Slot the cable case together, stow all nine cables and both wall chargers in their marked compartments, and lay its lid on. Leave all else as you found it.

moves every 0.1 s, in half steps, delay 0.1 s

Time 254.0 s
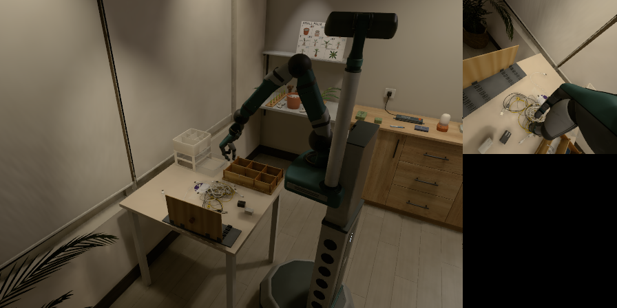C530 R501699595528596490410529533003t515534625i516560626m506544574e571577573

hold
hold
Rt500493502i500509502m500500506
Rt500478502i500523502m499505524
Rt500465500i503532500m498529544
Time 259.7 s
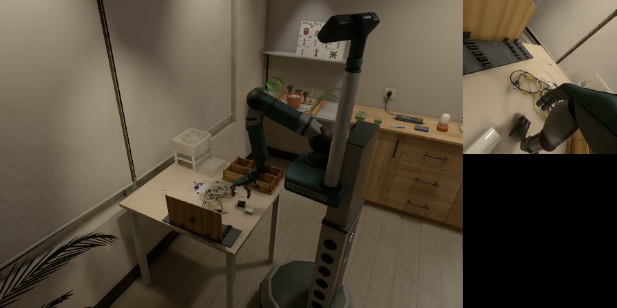C530 R515761598502600505406500535067t515506624i524588626m506588625e531620594

hold
hold
R501526498
R503550499
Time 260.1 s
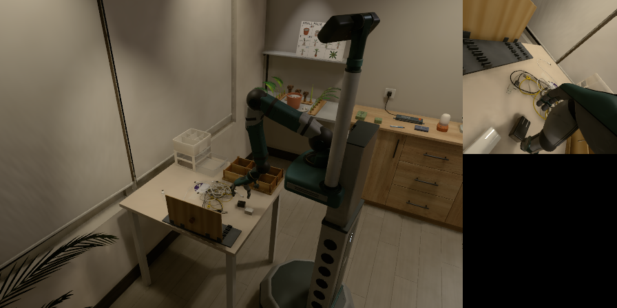C530 R514762598502600505406500535067t515506624i524588626m506588625e530622594

R503558499
R500548500
R500540500
R500534500
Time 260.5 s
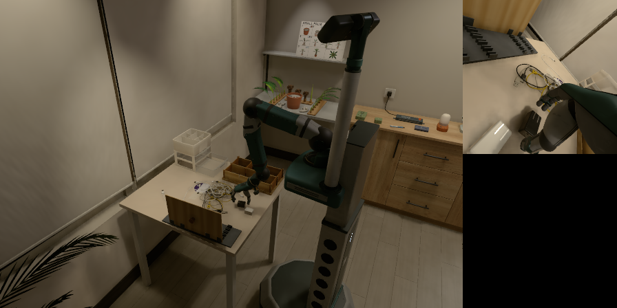C530 R515773598502600505406500535067t515506624i524588626m506588625e526633596

R500522500
hold
hold
hold
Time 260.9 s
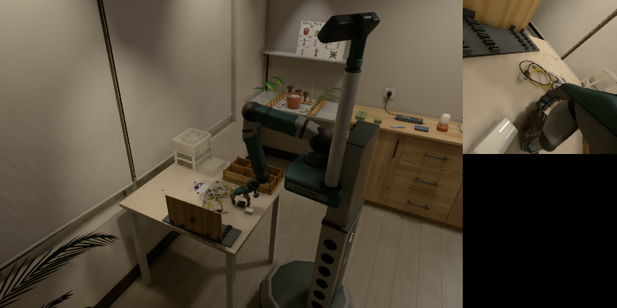C530 R515776598502600505406500535067t515506624i524588626m506588625e526636596

hold
Rt500504500i500496500m500495500
hold
Rt500504500i500496500m500495500
Rt500504500i500496500m500495500
Rt500504500i500496500m500495500
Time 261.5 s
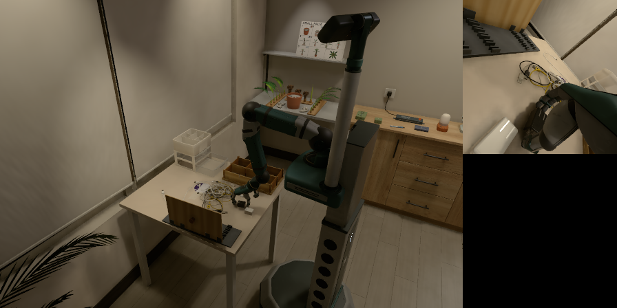C530 R515776598502600505406500535059t515509624i524584626m506583625e526636596

Rt500504500i500495500m500495500
Rt500504500i500495500m500495500
Rt500504500i500495500m500495500
Rt500504500i500494500m500495500
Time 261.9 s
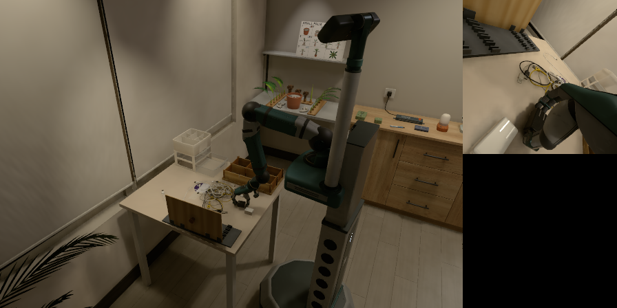C530 R515776598502600505406500535047t515515624i524578626m506576625e526636596

Rt500504500i500494500m500495500
Rt500499500i500494500m500499500
Rt500499500i500494500m500501500
Rt500508499i500497499m500496499
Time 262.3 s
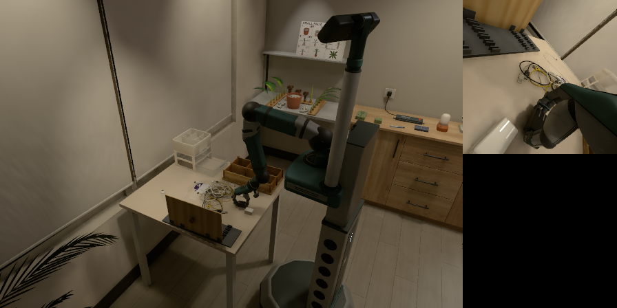C530 R515776598502600505406500535042t515515625i524571626m506573626e526636596

Rt501518497i499495498m500492498
Rt502523496i499492498m500490497
Ri499491498
Rt502521496i499489498m500489497
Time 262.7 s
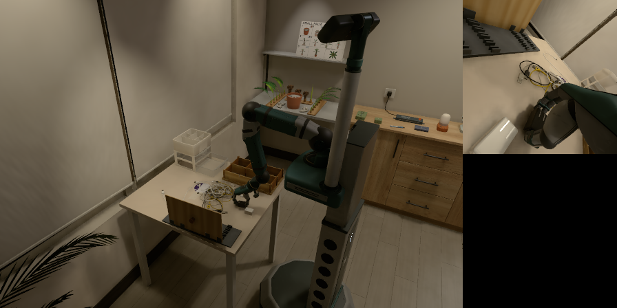C530 R515776598502600505406500535039t515518624i524571625m506572625e526636596

hold
hold
R502462501
R502426501
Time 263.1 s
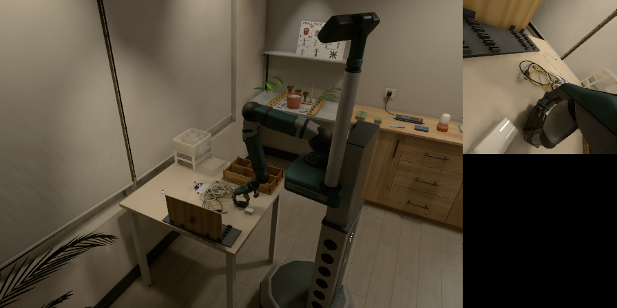C530 R515776598502600505406500535039t515518624i524571626m507572625e526636596

R501406503500502500500
R499408509500504500500
R498414531499510502500
R501426558497518501500
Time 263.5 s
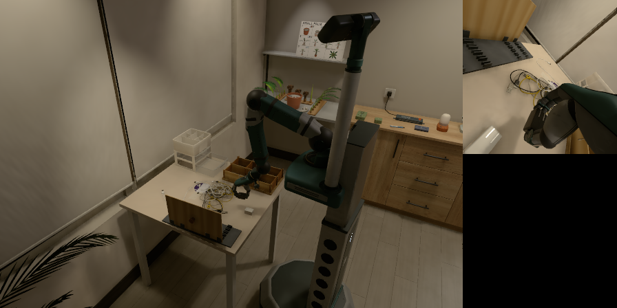C530 R515759599502600505407500536039t515518624i524571626m507572625e532619594

R502452589497526501500
R503480610497532501500
R503496622496534502500
R504500625496534502500
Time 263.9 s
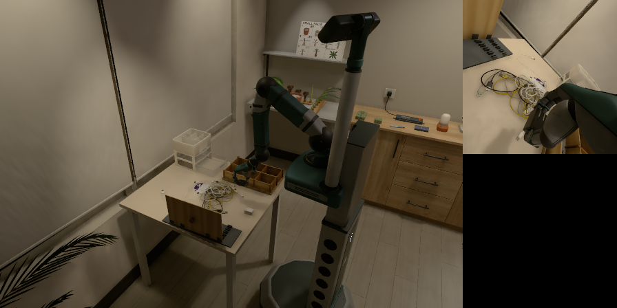C530 R515748618501600502416500554039t515518624i524571626m507572625e544608603

R505502626496530502500
R505502626499528502500
R505502626498526503500
R505500626498526503500
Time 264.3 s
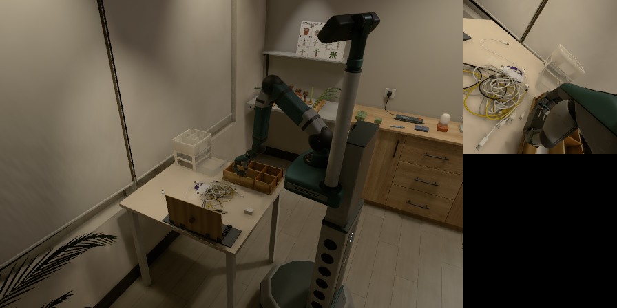C530 R515749639500600500428500569039t515518624i524571626m507572625e550609611

R506500624498524503500
R506500624498522503500
R506502624498522503500
R504504620500520504500
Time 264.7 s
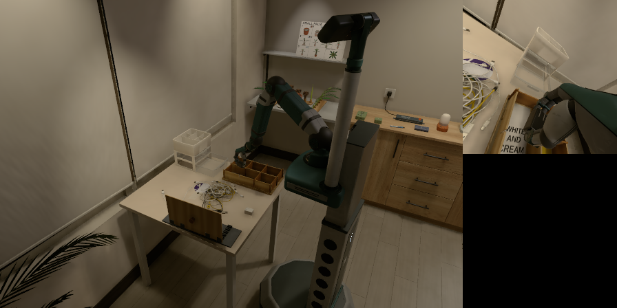C530 R515749664498600498441501581039t515518624i524571626m507572625e555614620

R505514602501516503500
R505524579501512503500
R504520544
hold
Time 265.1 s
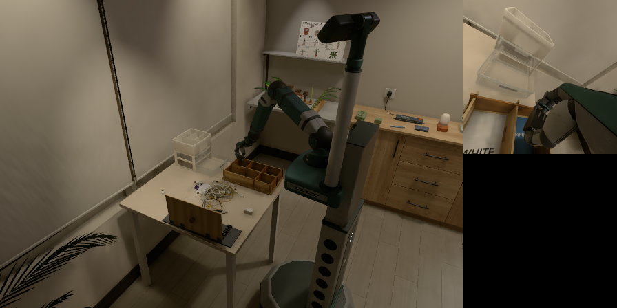C530 R515752685496600497451501587039t515518624i524571626m507572625e558622627

R502500501
hold
R502504501
R503524502501498498500
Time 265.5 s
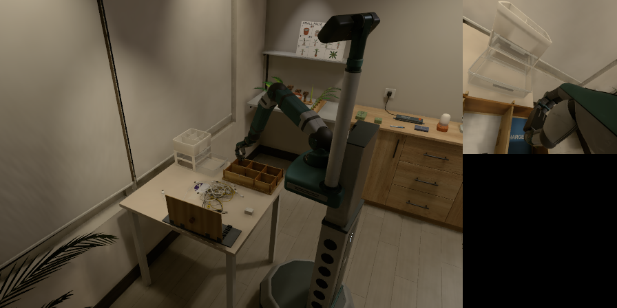C530 R516753687495600498452500588039t515518624i524571626m507572625e559624628

R503546502502496497500
R506558501503494495500
R506558501503492495500
R506550501503494495500
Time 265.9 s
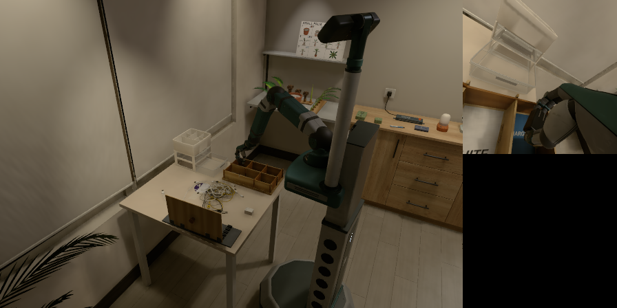C530 R516760688498600499450500586039t515518624i524571626m507572625e558630631

R504542500
R502534501503498499500
R502528501
R500524500
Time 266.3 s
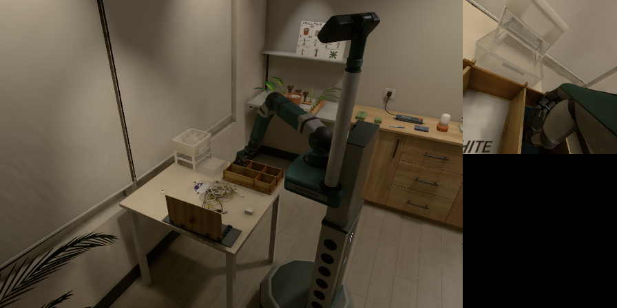C530 R517770688500600500447500585039t515518624i524571626m507572625e557638632

R497522501
R497514501
hold
hold
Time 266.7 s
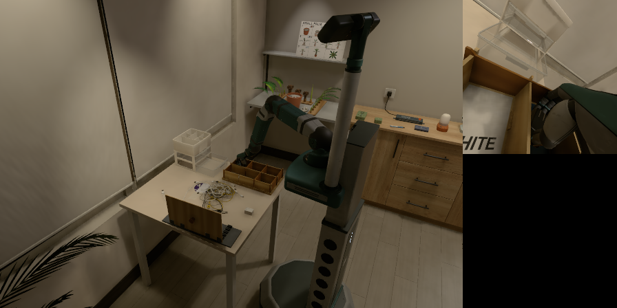C530 R518774688500600501447499585039t516517625i524571626m507571625e557642633

R499502502498500499500t501516497i499492498m499493497
Rt500505499i500497499m500497499
Rt500499500i500501500m500501500
R498500499t500497500i500503500m500504500
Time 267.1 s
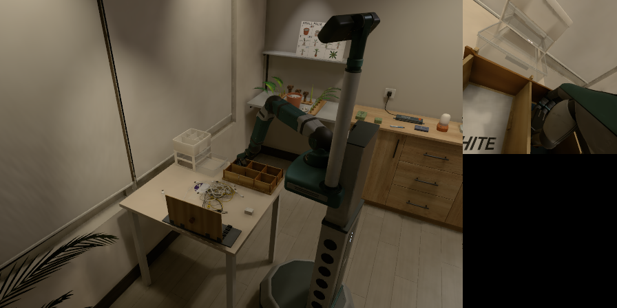C530 R518774688500600500447499585040t516516624i524571625m506571625e557642633

Ri500503500
hold
Rt500501500
Ri500501500
Ri500502500m501503500
Rt500501500
hold
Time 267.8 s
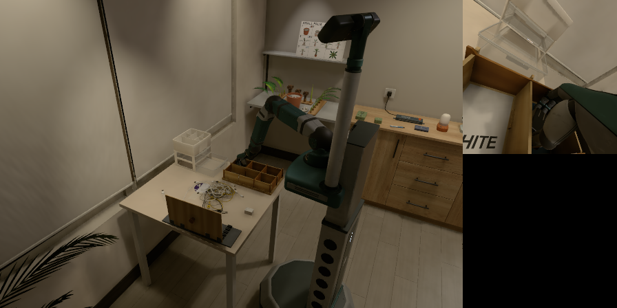C530 R518774688500600500447500585045t516515625i524575625m507574625e557642633

Rm501503501
R498496503
R498484503
R496470502
R497456501
R497448501
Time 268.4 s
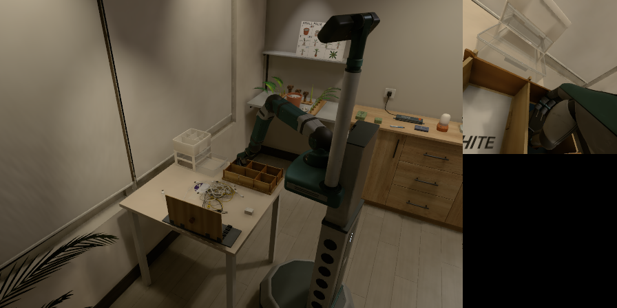C530 R518772688500600500447500585045t516515625i524575625m507575626e557640633

R499442502i500502500m500502499
R500442500t499501500i500501500m499500499
R501460498t499502500
Rm499499500
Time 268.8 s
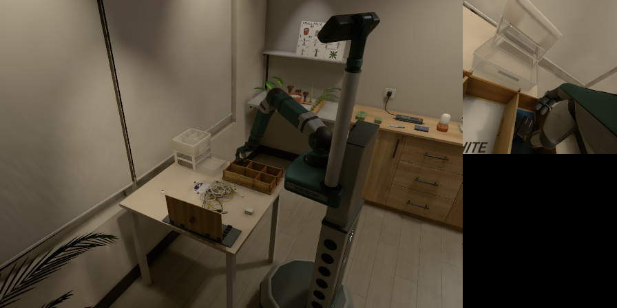C530 R517759688500600500447500585046t516516624i524576625m507577625e558629630

Rm500499500
hold
R500494500t500494500i499506500m500506500
R496464495498504503500t500488500i499511500m500512500
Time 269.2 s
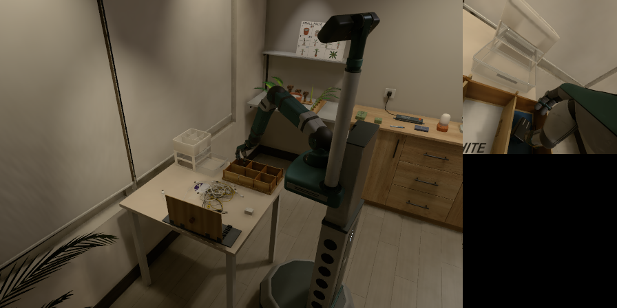C530 R518759688500600500447500585044t515517624i524576625m506576625e558628630

R492436486496508507500i500510500
R494442450496506507500t500494500
R501472415497500505500
R505498392496494502500
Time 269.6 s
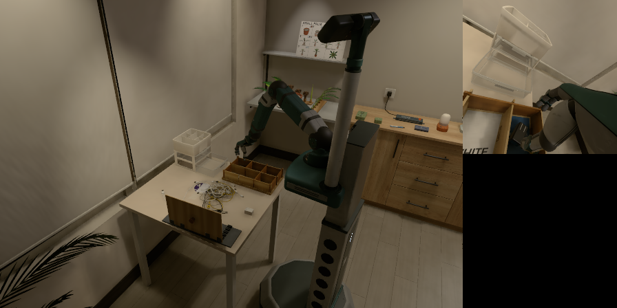C530 R516749684496600498450499587066t515506625i524587626m506588625e559619626

R508510387496492502500
R508516382497490501500
R507518384499488502500
R507518384499486502500
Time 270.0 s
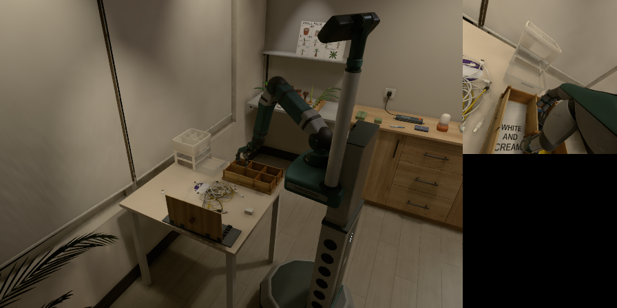C530 R518750661494600497446500584067t515506625i524588626m506588625e556614620

R507516384497486501500
R506516386497486501500
R505516387497484501500
R507516388497482501500
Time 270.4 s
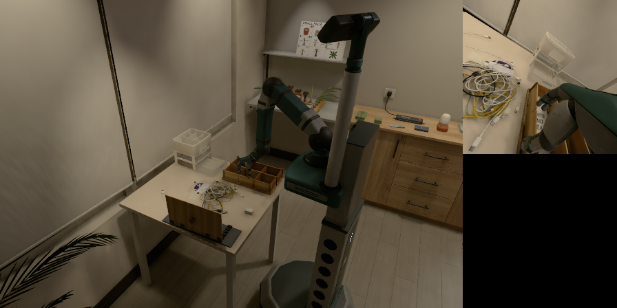C530 R520753638494600496438500578067t515506625i524588626m506588625e550613615

R506516390499480502500
R506516390499480502500
R506514390497478501500
R506514390497476501500
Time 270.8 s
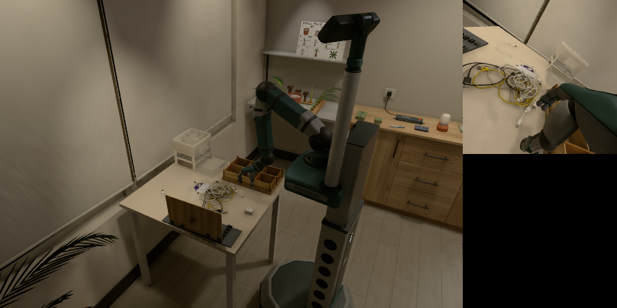C530 R522756616494600494428499569067t515506625i524588626m506588625e541617608

R506516390497474501500
R506516390497472501500
R505514396497472501500
R504508430497482501500
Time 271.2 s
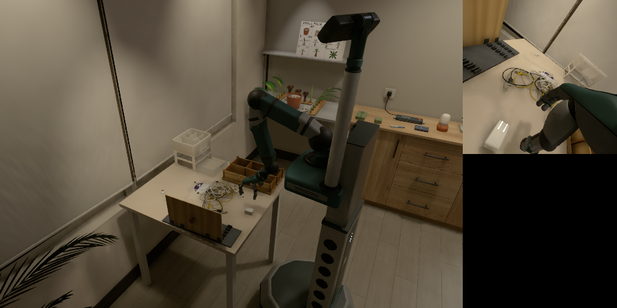C530 R524760591495600492415500553067t515506625i524588626m506588625e528624593

R501504470
hold
hold
hold
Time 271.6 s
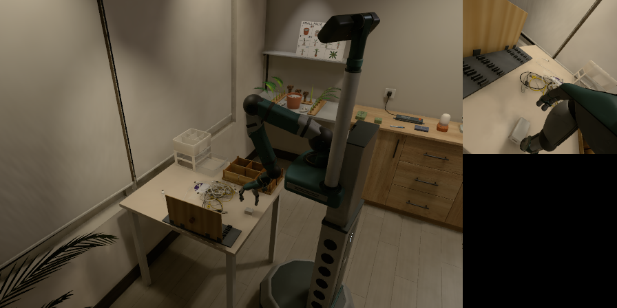C530 R525761585495599491412500548067t515506625i524588626m506588625e527625590

hold
R502500497500498500500
R504500493
R504500493
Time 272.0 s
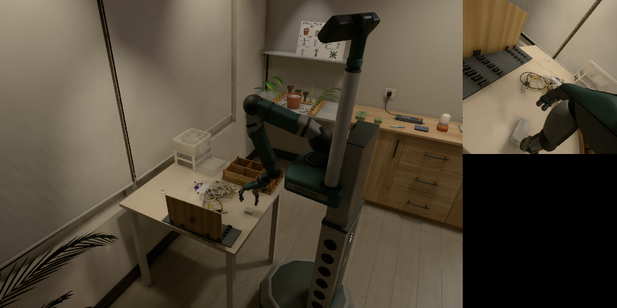C530 R525761585495599491412500547067t515506625i524588626m506588625e526625589

hold
hold
hold
R499526497500498500500
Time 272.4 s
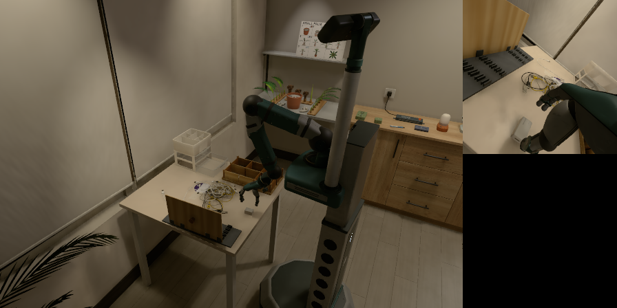C530 R525761584495599491412500547067t515506625i524588626m506588625e526626589

R498550496
R498558496
R498548499
R501540498
